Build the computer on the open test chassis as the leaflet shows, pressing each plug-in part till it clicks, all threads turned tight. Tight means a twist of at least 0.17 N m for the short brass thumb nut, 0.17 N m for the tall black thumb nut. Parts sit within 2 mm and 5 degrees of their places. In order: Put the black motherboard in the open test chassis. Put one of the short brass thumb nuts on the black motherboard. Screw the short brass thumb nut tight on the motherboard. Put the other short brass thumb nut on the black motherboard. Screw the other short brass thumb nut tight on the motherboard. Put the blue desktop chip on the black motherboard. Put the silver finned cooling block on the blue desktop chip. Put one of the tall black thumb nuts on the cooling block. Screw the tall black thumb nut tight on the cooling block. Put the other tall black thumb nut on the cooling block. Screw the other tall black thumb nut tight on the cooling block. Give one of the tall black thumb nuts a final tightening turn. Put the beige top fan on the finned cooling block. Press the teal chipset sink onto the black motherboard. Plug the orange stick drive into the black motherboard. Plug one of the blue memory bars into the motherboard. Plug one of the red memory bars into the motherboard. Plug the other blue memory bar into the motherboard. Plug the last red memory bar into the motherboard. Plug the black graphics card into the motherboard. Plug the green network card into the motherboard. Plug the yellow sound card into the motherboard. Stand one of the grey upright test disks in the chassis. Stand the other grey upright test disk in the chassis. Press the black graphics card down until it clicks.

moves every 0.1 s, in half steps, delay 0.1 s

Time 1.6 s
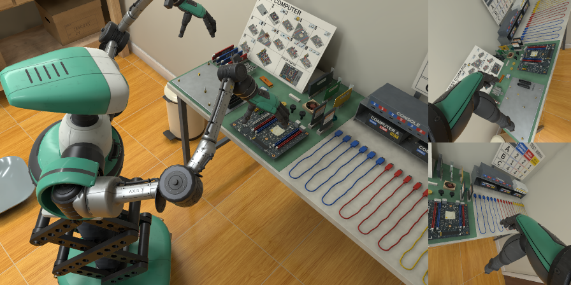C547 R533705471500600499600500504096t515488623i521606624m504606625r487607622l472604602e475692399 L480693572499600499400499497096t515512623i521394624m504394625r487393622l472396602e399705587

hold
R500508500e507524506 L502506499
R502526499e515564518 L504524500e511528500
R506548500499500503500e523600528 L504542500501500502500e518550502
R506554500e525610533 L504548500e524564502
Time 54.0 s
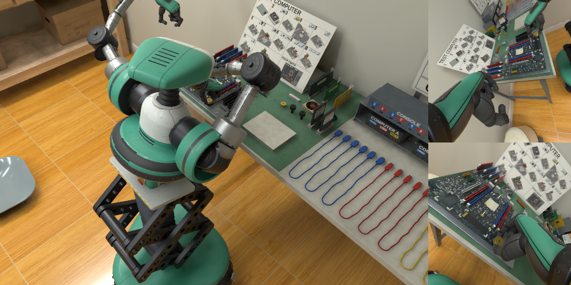C547 R490763559501600500575499566008t515531624i516563625m507545563r490543556l479541551e529675493 L449728645500600499406500534022t517479606i517428608m506456574r490459566l479461559e384714596

R497502497499558503500e501556549
R497502499499588503500e499588566
R499502498499610503500e495620577
R501502497498618501500t502513496i502483495e482612567
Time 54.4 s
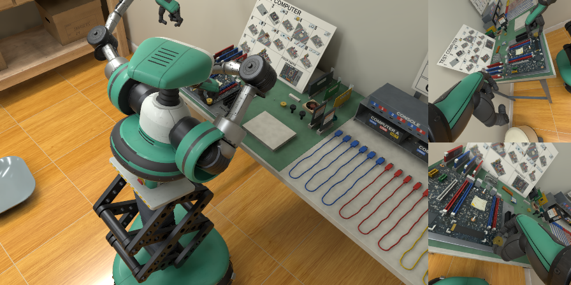C547 R490763559501600501599499515008t515531624i516563625m507545563r490543556l479541551e529692505 L449728645500600499406500534022t517479606i517428608m506456574r490459566l479461559e384714596

R501502497496588501500t501506498i501492498
R500502496498540501500t500501500i500501500
R500496496500492500500t500499500i500501500
R499486498500456500500t500499500i500502500
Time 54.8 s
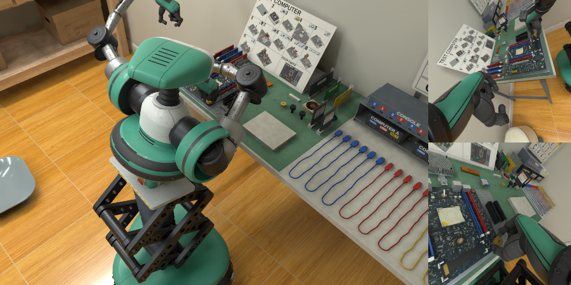C547 R491763559501600500597499477011t515529624i516564626m507545563r490543556l479541551e527699509 L448728645500600499406500534022t517479606i517428608m506456574r490459566l479461559e384714596

R497482499500424500500t499499500i500502500
R495484498500398500500t499498500i500503500e551468453
R497490497500382500500t500496500i500505500m500499505r500499504l500498502e567474439
R501494497500378500500t500496500i499504500m500498507l500498505e579492427
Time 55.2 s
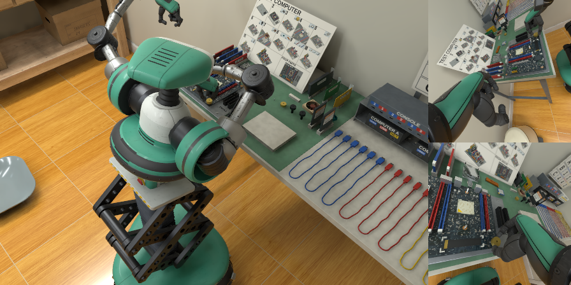C547 R490760559501600500590499544015t515526624i516568626m507544564r490542557l479541551e536694501 L448728645500600499406500534022t517479606i517428608m506456574r490459566l479461559e384714596

R503496497500378500500t500497500m499499509r500497505l501498505
R503500497500378500500t500498500r500499505l500500503e584522411
R504498499500378500500m500500502r500499505l500500502
R506500498500380500500m500500502r500501503l500500502e561534417
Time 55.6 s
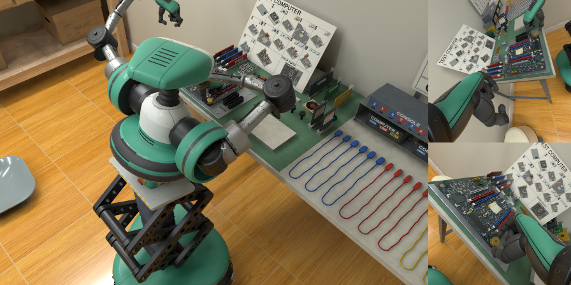C547 R490760558501600499535501594019t515524624i515571626m506543572r490540563l479539556e552698484 L449728645500600499406500534022t517479606i517428608m506456574r490459566l479461559e384714596

R506500500501388502500m500500502r500500502e545530432
R505500502501398502500l500500502
R503498503501404502500
R503500503499406503500e513552500
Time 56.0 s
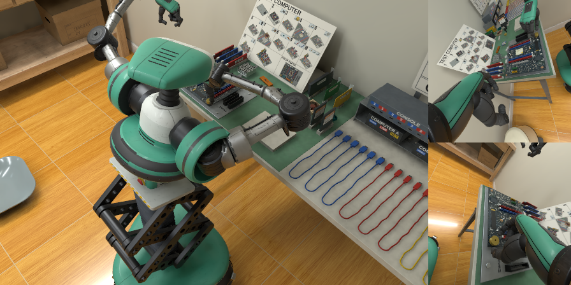C547 R491760558502600499451502587019t515523624i515571626m506543574r490540566l478539559e559705475 L448728645500600499406500534022t517479606i517428608m506456574r490459566l479461559e384714596

R503500503499406503500
R503500503499402503500e493560537
R501500504499392503500
R501500504498384501500e459544579
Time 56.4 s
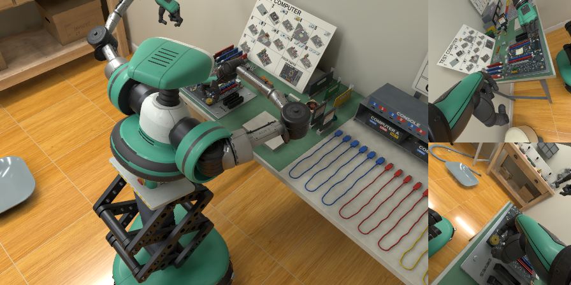C547 R492760559501600500410501544019t515523624i515571626m506543574r490540566l478539559e558716482 L449728645500600499406500534022t517479606i517428608m506456574r490459566l479461559e384714596

R498500505498378501500
R496502501498380501500e430512593
R493510498498386501500e427498583
R492514497497404499500t500504500i500494500e435480565
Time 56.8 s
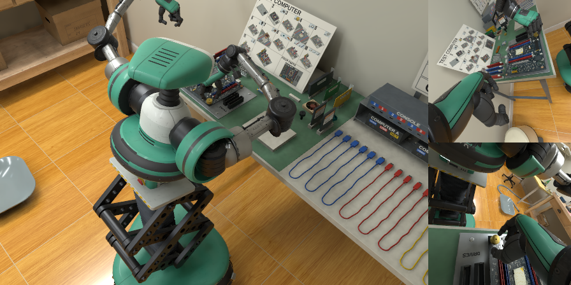C547 R491760559500600500407500463019t515523624i515571626m506543574r490540566l478539559e545720499 L449728645500600499406500534022t517479606i517428608m506456574r490459566l479461559e384714596

R495518498497436499500e454484543
R498514501499466498500t500504500i500494499
Rt500504500i500493499
Ri500498499
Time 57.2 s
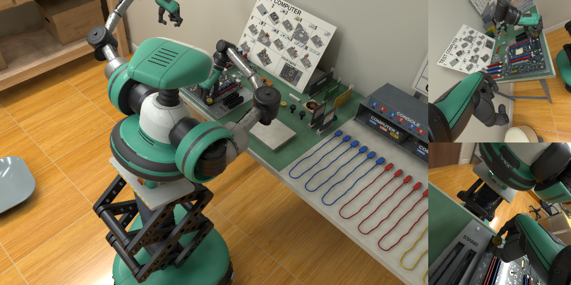C547 R490763559500600500430500429013t515527624i515566625m506543574r490540566l478539559e539718505 L448728645500600499406500534022t517479606i517428608m506456574r490459566l479461559e384714596

Rt500504500i500499500
Rt500504500i500501500
Rt500500499i500499500
R500500500500502500500t500505498i501491498m500500499r500500499
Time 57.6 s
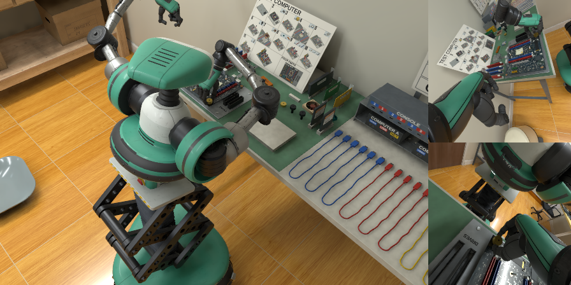C547 R490763559500600500430500429010t515531624i515567626m506543574r490540566l478539559e539718505 L448728645500600499406500534022t517479606i517428608m506456574r490459566l479461559e384714596

R503500501500536500500t501511497i502485496m500500497r500500497l501500497
R507500502500582500500t502515496i503482494e557502447
R509500501500612500500m500500497r500500497
R508498499502620499500t501513496m500500497r500500497l501501498e575486410
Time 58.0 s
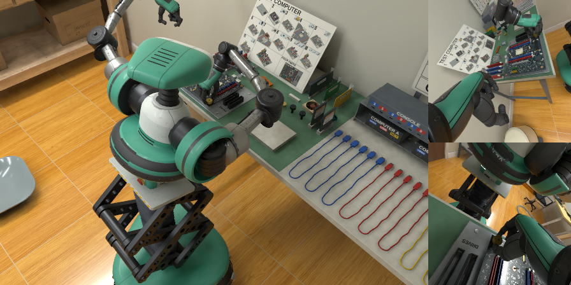C547 R491763559501600499409500458007t515533623i515566625m506543571r490540563l479539556e548718496 L448728645500600499406500534022t517479606i517428608m506456574r490459566l479461559e384714595

R506498498503620501500m500500497l501501498e565472407
R504498499503618501500t501511496m500500497r500500497l500501498
R504498499503610501500m500500497r500500497l500500498e532440426
R502498499503600503500e513422444
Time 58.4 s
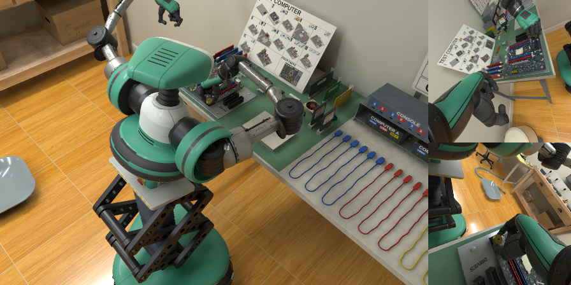C547 R491763559501600499408502539007t516533623i516566625m506543567r491540560l479540554e558710480 L448728645500600499406500534022t517479606i517428608m506456574r490459566l479461559e384714596

R500496500503592503500m500500497r499501498l500501498e492396460
R499496498501586502500
R499496498501582502500
R499498498500580500500t500514496m500501498r500501499l500501499e470440505
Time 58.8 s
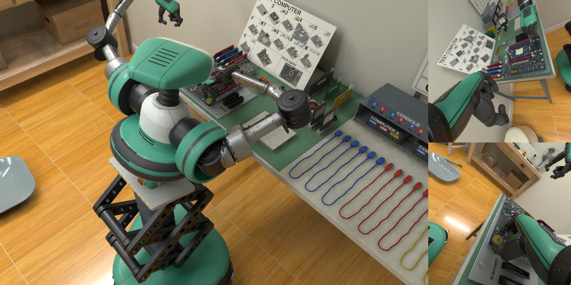C547 R491763558500600499456501590007t516532623i516564625m507543564r490541558l479541552e554690474 L448728645500600499406500534022t517479606i517428608m506456574r490459566l479461559e384714596

R497498499502586499500e487492522
R497498499502592499500e486514542
R497498499503602501500m500501500r500501499
R496498500501610502500
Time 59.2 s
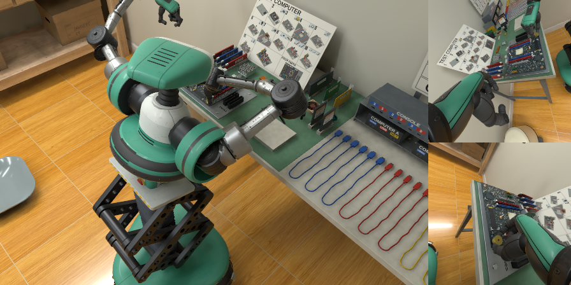C547 R491763558500600500509500600008t515532624i516564625m507544563r490542557l478542551e550689482 L449728645500600499406500534022t517479606i517428608m506456574r490459566l479461559e384714596

R494498500500616500500e420474583
R494498502500618500500
R494498502498620501500e437540588
R496500501498620501500e450570583
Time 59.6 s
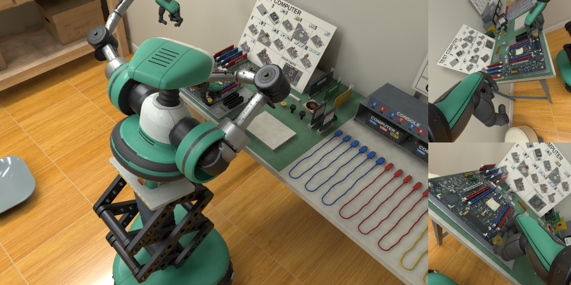C547 R490763559500600501579499561008t513531624i516564625m507545563r490542556l478542551e536689498 L448728645500600499406500534022t517479606i517428608m506456574r490459566l479461559e384714596

R498500501498618501500t505515496r500501500
R500500500498616501500t505513496i502485495
R502500499498584501500t502506498i501493498
Rt499500500i500501500r500499500
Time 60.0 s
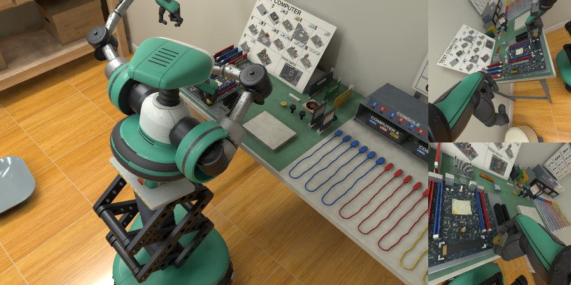C547 R490763559501600501599500484009t514531624i516564625m507545563r490543556l478542551e527699509 L448728645500600499406500534022t517479606i517428608m506456574r490459566l479461559e384714596

R501492502498488501500t499499500e499486496
R500484500498452501500t500499500i500502500
R499480498500420500500t500499500i500502500
R496484495500396500500t500497500i500504500
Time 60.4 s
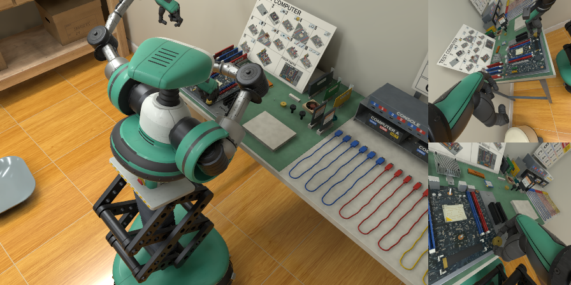C547 R491761559500600500600500498012t513529624i516566625m507545563r490542556l478542551e530696506 L448728645500600499406500534022t517479606i517428608m506456574r490459566l479461559e384714596

R496490495500384500500t501494500m500499505r500500503l501498502e563476440
R499496496500380500500i500503500m500499506r500499504l500499503e575486427
R501498497502378499500t502497500m500500506r500499507l501498506
R504498499502378499500t501499500m500500506
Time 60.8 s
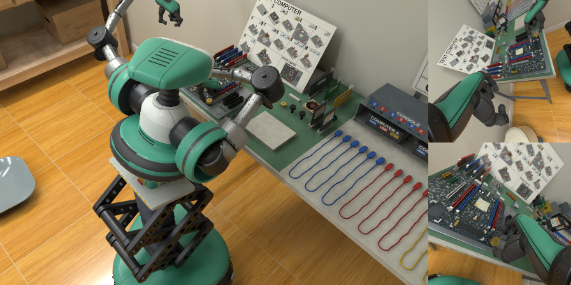C547 R490760559500600499569500572018t514524624i516570625m507544568r490541559l478541554e545693492 L448728645500600499406500534022t517479606i517428608m506456574r490459566l479461559e384714595

R506500498500380500500m500499505r500499504l500500503e578538411
R506500500500382500500i499500500m500499504r500500502l500500502e561532417
R504500500501390502500r500500502l500500502e544530434
R504498500501400502500
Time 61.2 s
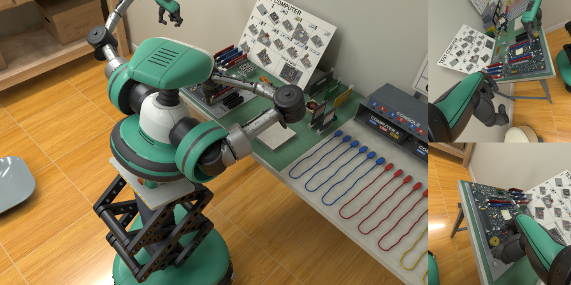C547 R491760558501600499482501598019t514523624i515571625m507543574r490540565l479540558e557700476 L449728645500600499406500534022t517479606i517428608m506456574r490459566l479461559e384714595

R504500500499408503500l500499501
R503500503499410503500e511550502
R504500505499408503500
R501500504498402501500e492562541
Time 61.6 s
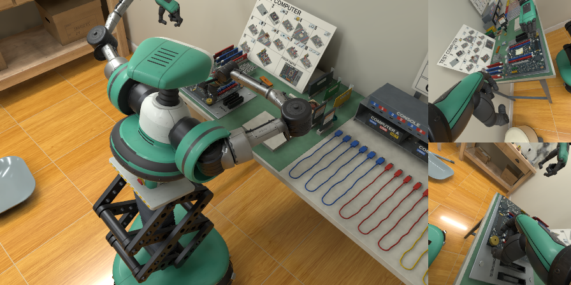C547 R491760558501600500432501573019t514523624i515571625m507543574r490540566l479539559e560710476 L449728645500600499406500534022t517479606i517428608m506456574r490459566l479461559e384714596

R501502502498392501500
R499502503498382501500e459546579
R499500503498378501500
R496502501498380501500e430512593
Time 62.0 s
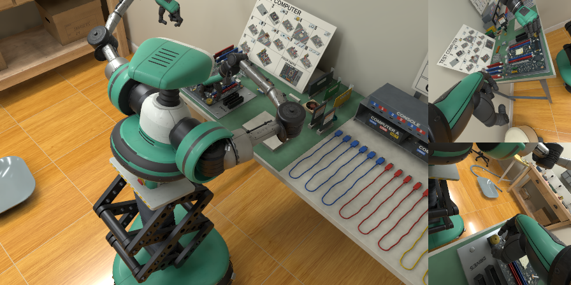C547 R492760559501600500400501493019t514523624i515571625m507543574r490540566l479539559e553719491 L449728645500600499406500534022t517479606i517428608m506456574r490459566l479461559e384714596

R494510500498386501500e427500583
R491514499497404499500t500504500i500496500e433480566
R493518498497436499500e452482544
R499514498499466498500i500496500
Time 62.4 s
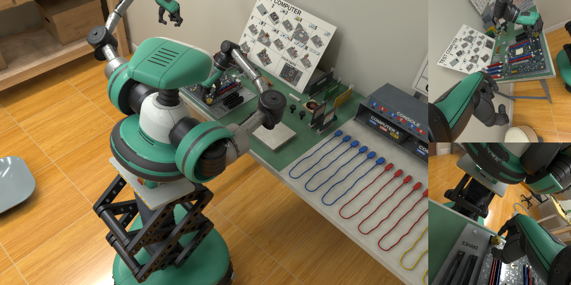C547 R490762559500600500426500433015t515526624i515568625m507543574r490540566l479539559e540718504 L448728645500600499406500534022t517479606i517428608m506456574r490459566l479461559e384714596

R501508497499486498500t500503500i500496500
Rt500503500i500496500
Rt500503500i500495500
Rt500503500i501500500
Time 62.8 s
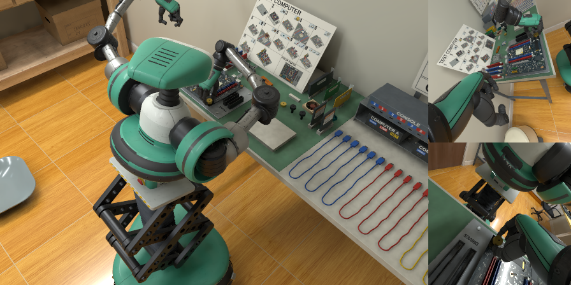C547 R490763559500600499430500428011t515529624i515566626m507543574r490540566l479539559e539718505 L449728645500600499406500534022t517479606i517428608m506456574r490459566l479461559e384714596

R500500500500504500500t500503501i500501500
R503500501500538500500t501500500i500497499
R507500502502582499500t501506498i501489497m500500499r500500499l500500499e559502446
R509498501502610499500t501512496i502483496m500500497r500500497l501500497
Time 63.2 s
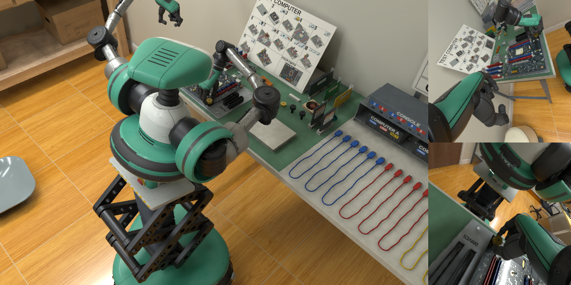C547 R490763559501600499419500442010t515530625i515566626m507543574r490540566l479539559e544718500 L448728645500600499406500534022t517479606i517428608m506456574r490459566l479461559e384714596

R506498500501616502500t501515495i503480494e572486413
R504498500501594502500t501512496m500500497r500500497l501501497
R504498500501566502500t501512496m500500497r500500497l501501497
R504498500501546502500m500500497
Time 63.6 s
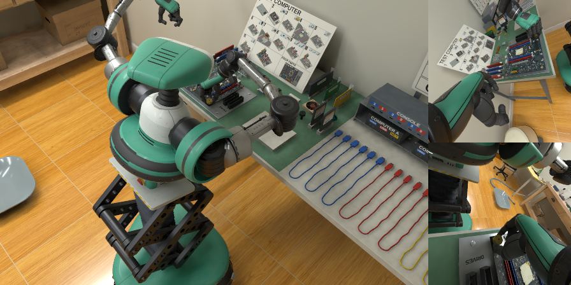C547 R491763559501600499401501512007t516533623i515565626m507544570r491540562l479540555e555715487 L448728645500600499406500534022t517479606i517428608m506456574r490459566l479461559e384714596

R504498500503540501500m500500497r500500497l500500498
R504498500502540499500m500500497r499500497l500500498e513474472
R504498500502542499500
R503498501500560500500m500500497r500501498l500501498
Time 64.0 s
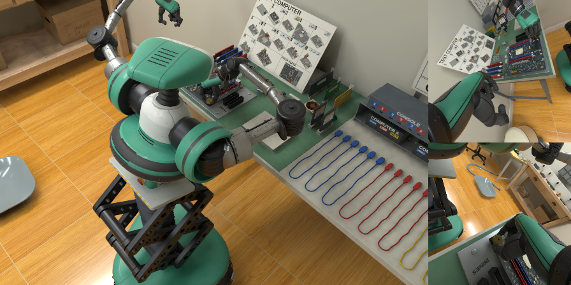C547 R491763559500600499407500536007t516533623i515565626m507544567r490540559l479540553e558711481 L448728645500600499406500534022t517479606i517428608m506456574r490459566l479461559e384714596

R502498499500582500500e504430460
R501496497502590499500e487390466
R499496498503586501500m500501498r499501499l500501499
R499496498503580501500
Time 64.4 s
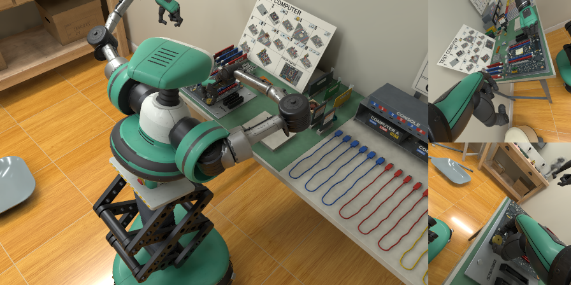C547 R491763558500600499439501580007t516532624i515565626m507544564r491541557l479541552e556694475 L449728645500600499406500534022t517479606i517428608m506456574r490459566l479461559e384713595

R499498498500580500500t499512496i502483494r499501499e467442508
R499498498500586500500t499510497i502486496r500501499e483490523
R497498499502592499500t500511496i503484495e484512542
R497496499502602499500t501513496i503483495
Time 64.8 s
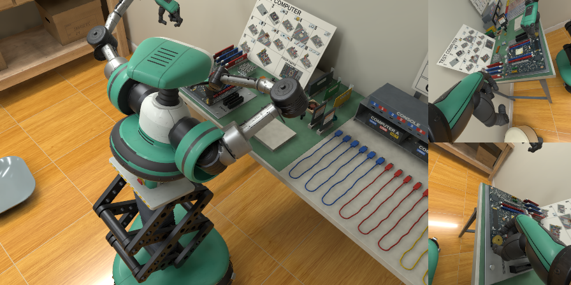C547 R491764558500600499502501600008t515531624i515564626m507545563r490542556l478542551e551688479 L449728645500600499406500534022t517479606i517428608m506456574r490459566l479461559e384714596

R496498500500612500500t502515495i503482494e436476575
R494498500500618500500r500501500
R494498502500618500500i502483494
R494498502500618500500e441546586
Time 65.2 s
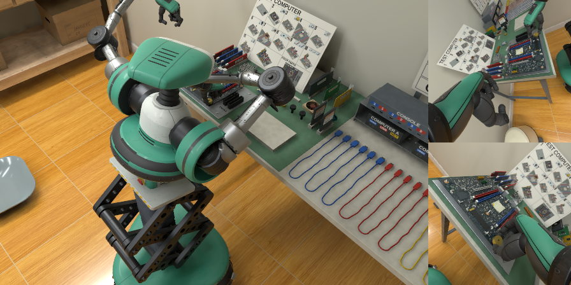C547 R491763558500600500567500574008t514532623i516564626m507545563r490543556l478542551e538686494 L449728645500600499406500534022t517479606i517428608m506456574r490459566l479461559e384714596

R496498501498618501500e459588584
R500500500496618501500 Le501498497
R502500499498616501500t503513496i502485495
R500498500499580498500t502506499i501494499
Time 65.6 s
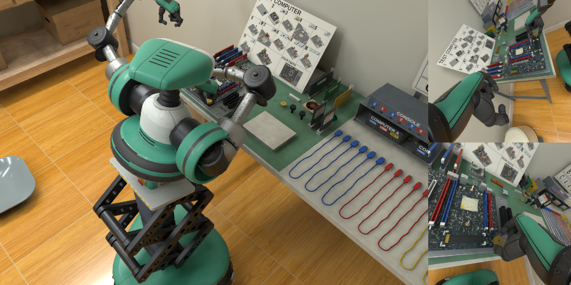C547 R491763559500600500600500501008t513531624i515563625m507545563r490543556l478542551e528698508 L449728645500600499406500534022t517479606i517428608m506456574r490459566l479461559e384714595

R500500500498532501500t500501500i500501500
R502490499498482501500t500499500i500501500
R500482500498450501500t500499500i500502500
R497480499500418500500t500498500i500502500e536468465
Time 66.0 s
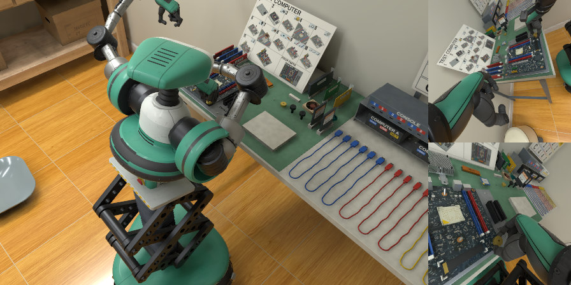C547 R491762559501600500599499487011t513529624i515565626m507545563r490543556l478542551e528698508 L449728645500600499406500534022t517479606i517428608m506456574r490459566l479461559e384714595

R495486498500394500500t500496500i500505500m500500501e554468450
R496490495500382500500t501495500i500505500m500499505r500500503l501498503e568480438
R500494496500380500500m500499506r500498506l500498505e578496428
R503498497502378499500t502497500m499500506r500499504l500499504
